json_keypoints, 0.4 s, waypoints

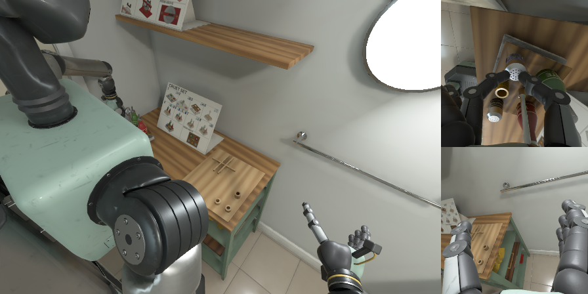R 405 -466 352, 91 35 -21, 30 -92 -25, 126, tips 0 -75 145, 23 74 147, 0 74 147, -23 74 147. L 405 701 113, 1 1 -100, 99 11 1, 11, tips 0 15 145, 23 -102 129, 0 -14 147, -23 -96 135. Base. Camera 5 -393 851, 57 45 -68, 64 -76 4
{"right": {"points": [295.6, -508.6, 376.3, 383.5, -399.2, 370.2, 426.9, -533.6, 333.0], "thumb": [0.0, -75.3, 145.1], "index": [23.0, 73.7, 146.7], "middle": [0.0, 73.7, 146.7], "ring": [-23.0, 73.7, 146.7]}, "left": {"points": [404.1, 700.1, 233.1, 420.8, 702.6, 113.3, 389.7, 699.2, 113.0], "thumb": [0.0, 14.8, 144.9], "index": [23.0, -102.4, 128.8], "middle": [0.0, -14.2, 147.1], "ring": [-23.0, -96.3, 134.6]}, "base": [0.0, 0.0, 0.000]}

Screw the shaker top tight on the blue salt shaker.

{"right": {"points": [298.0, -505.5, 377.6, 385.9, -396.1, 371.0, 429.2, -530.7, 334.1], "index": [23.0, 73.6, 146.8], "middle": [0.0, 73.6, 146.8], "ring": [-23.0, 73.6, 146.8]}, "left": {"points": [403.9, 701.1, 216.1, 414.2, 700.9, 96.1, 394.3, 702.2, 96.0], "thumb": [0.0, 12.1, 145.0], "middle": [0.0, -12.8, 149.2], "ring": [-23.0, -101.0, 130.2]}, "base": [0.1, 0.0, 0.000]}
